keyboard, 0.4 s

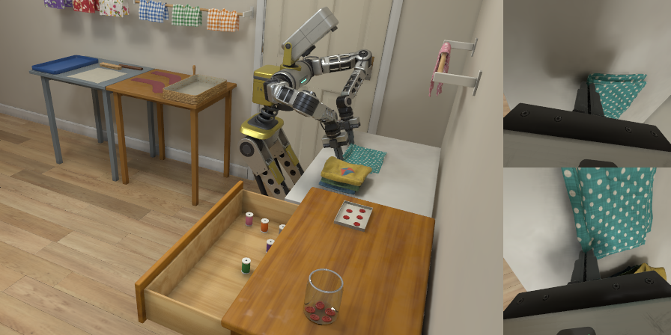R 457 857 1766, 36 93 -7, 85 -36 -40, 2. L 551 857 1965, 28 93 -23, 85 -36 -40, 2. Base. Camera 1644, 2 46 89, 100 -5 0

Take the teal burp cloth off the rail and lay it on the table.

R> a8 f6 w4 j1 x2 L> a8 f5 w4 j1 x2
